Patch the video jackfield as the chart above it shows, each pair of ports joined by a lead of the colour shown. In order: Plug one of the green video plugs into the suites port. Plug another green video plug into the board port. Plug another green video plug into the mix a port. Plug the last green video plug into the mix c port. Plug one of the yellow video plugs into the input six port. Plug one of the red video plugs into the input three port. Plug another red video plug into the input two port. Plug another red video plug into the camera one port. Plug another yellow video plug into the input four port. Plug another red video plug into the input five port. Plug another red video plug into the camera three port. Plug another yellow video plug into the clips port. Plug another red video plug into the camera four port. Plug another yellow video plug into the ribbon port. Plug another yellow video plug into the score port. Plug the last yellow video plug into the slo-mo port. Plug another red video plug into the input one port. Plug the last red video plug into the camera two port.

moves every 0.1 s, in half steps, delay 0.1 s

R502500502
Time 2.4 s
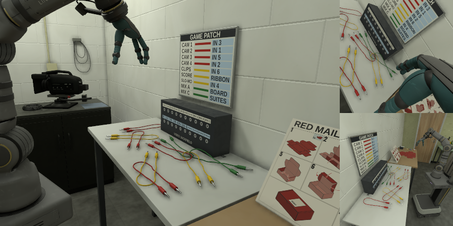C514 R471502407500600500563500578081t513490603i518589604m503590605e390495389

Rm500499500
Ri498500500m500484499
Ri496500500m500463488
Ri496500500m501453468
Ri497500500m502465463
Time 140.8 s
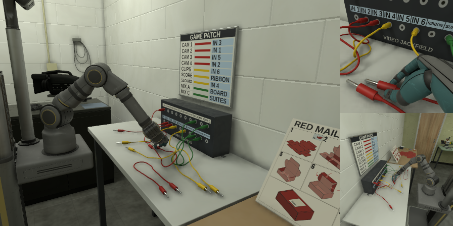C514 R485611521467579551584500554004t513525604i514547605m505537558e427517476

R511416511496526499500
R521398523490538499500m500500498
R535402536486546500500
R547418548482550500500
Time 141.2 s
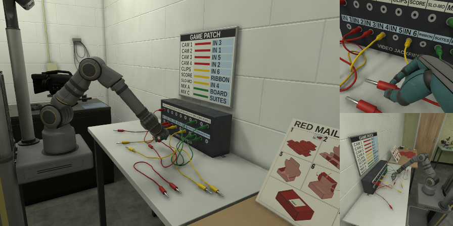C514 R487598523475581553591501541004t513525604i514547605m505537556e417507481

R554438555478552501500m500500498
R560456561476554501500
R563468562476554501500
R560478561480556503500i503482492m500501499
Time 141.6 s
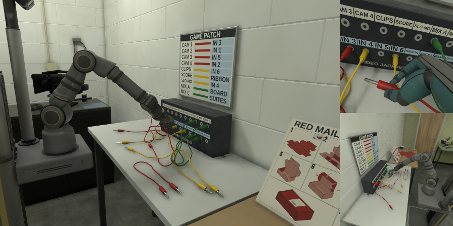C514 R496589532489587547599507512004t513525604i514547605m505537554e412504491

R550482556484556502500
R536486546490558501500
R521488536496558501500
R507490523504558499500
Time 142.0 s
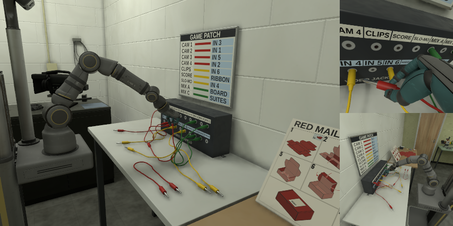C514 R505586540501591542597509479004t512526604i515547605m505538553e409508510

R493492511509558495500
R482496502515556490500t504519493
R471500496517556488500
R464502491518554486500
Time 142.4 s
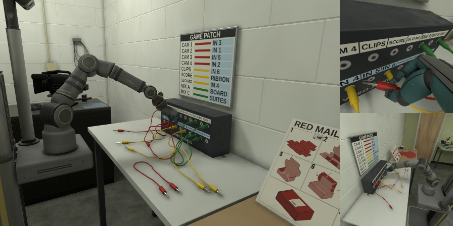C514 R504585542517588544586508450004t512526604i515547605m505538553e400511521

R462506489520552481500
R464512491519552479500
R473522495517548480500t505518494i502481491
R484534502514544480500
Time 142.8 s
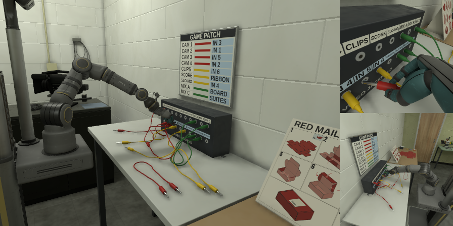C514 R498586541539580545568507427004t512526604i515547605m505538553e388518533

R497544508510536483500
R510552513507524489500
R516548512503514494500
hold
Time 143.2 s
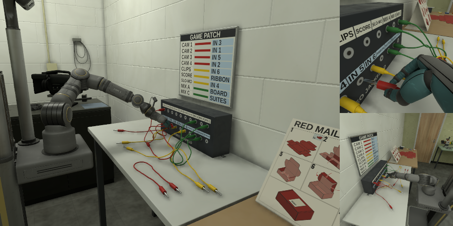C514 R498593542555574540553506416004t514526604i514547605m505538553e384532542

hold
hold
hold
hold
